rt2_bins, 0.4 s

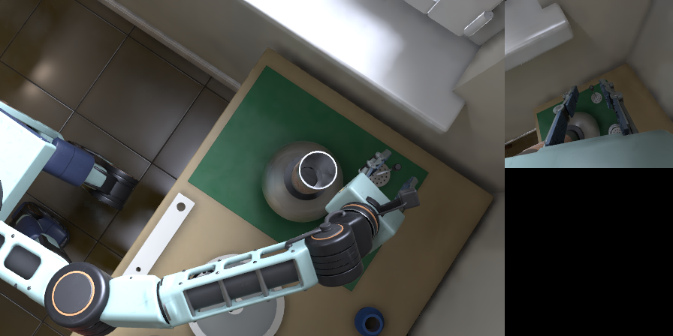R 646 462 247, 14 63 -76, 98 -21 0, 50. Base. Camera 485 252 1345, -4 7 -100, 82 57 1

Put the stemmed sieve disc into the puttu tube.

0 130 132 117 128 128 128 162 128 128 128
